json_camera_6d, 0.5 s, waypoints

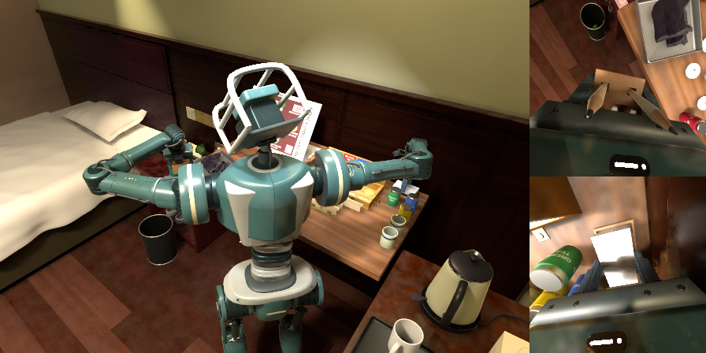R 639 43 1527, 0 83 56, 65 -43 63, 55. L -352 -48 1424, -9 51 86, 98 -11 17, 72. Base. Camera 1239, 0 -82 -57
{"right": {"position": [0.639, 0.043, 1.527], "rotation": [-0.760, -0.368, 0.536, 0.650, -0.427, 0.628], "gripper": 0.055}, "left": {"position": [-0.352, -0.048, 1.424], "rotation": [-0.177, -0.853, 0.491, 0.980, -0.108, 0.165], "gripper": 0.072}, "base": [0.000, 0.000, 0.000]}

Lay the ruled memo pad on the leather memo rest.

{"right": {"position": [0.642, 0.044, 1.530], "rotation": [-0.765, -0.379, 0.520, 0.644, -0.437, 0.628], "gripper": 0.046}, "left": {"position": [-0.352, -0.048, 1.423], "rotation": [-0.175, -0.854, 0.489, 0.981, -0.107, 0.164], "gripper": 0.062}, "base": [0.000, 0.000, 0.000]}
